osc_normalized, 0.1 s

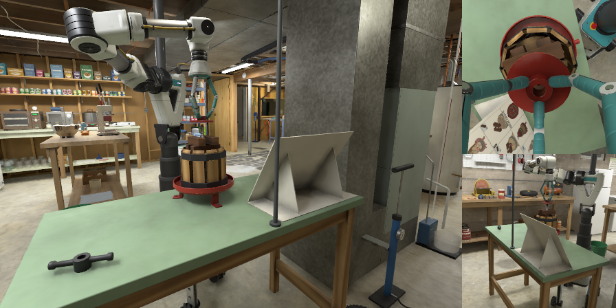R 385 -259 334, 0 0 -100, -11 99 0, 29, tips 0 -21 198, 18 10 199, -18 11 199. Base. Camera 865 -1029 342, -41 89 -18, 91 42 -1

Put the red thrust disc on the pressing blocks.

[0.000, 0.000, -0.046, 0.000, 0.000, 0.000, 0.84, 0.000, 0.000, 0.000, 0.000, 0.000, 0.000, 0.000, 0.000, 0.000, 0.000, 0.000, 0.000]
